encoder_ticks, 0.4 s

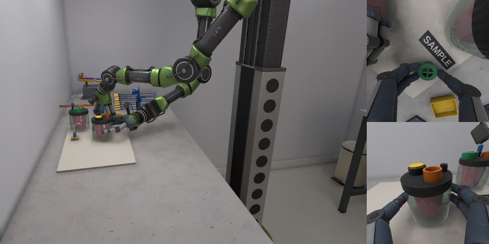R joints -25 -2 73 118 -22 -26, 596 10 905, 98 8 -18, 8 -100 0, 77, tips 0 -46 145, 12 48 146, -12 48 147. L joints -33 29 58 12 -49 161, 594 -137 883, 0 0 -100, 67 -74 0, 33, tips 0 26 146, 12 -24 147, -12 -24 147. Torso joints 726. Base. Camera 583 1108 1312, -28 -90 -33, -96 28 3
1760,2020,2883,3388,1794,1752,77,0,-46,145,12,48,146,-12,48,147,1670,2381,2712,2189,1486,3874,33,0,26,146,12,-24,147,-12,-24,147,726,0,0,2048

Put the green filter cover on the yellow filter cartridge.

1760,2020,2881,3393,1793,1747,62,0,-22,141,12,28,145,-12,28,146,1704,2346,2929,2169,1308,3911,16,0,18,143,12,-17,145,-12,-18,145,726,0,0,2048
